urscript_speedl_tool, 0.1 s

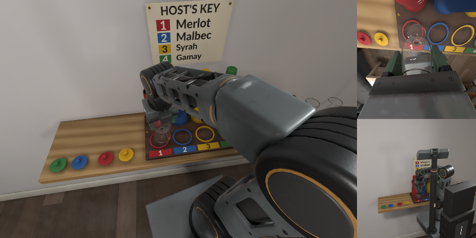R -57 432 352, -6 99 14, 92 0 40, 64. Base. Camera 592, 0 77 64, 100 0 0

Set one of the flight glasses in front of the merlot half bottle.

speedl(in_tool([0.004, -0.035, 0.039, 0.00, 0.00, 0.00]), a=5)
rq_move(108)
set_base([0.000, 0.000, 0.00])
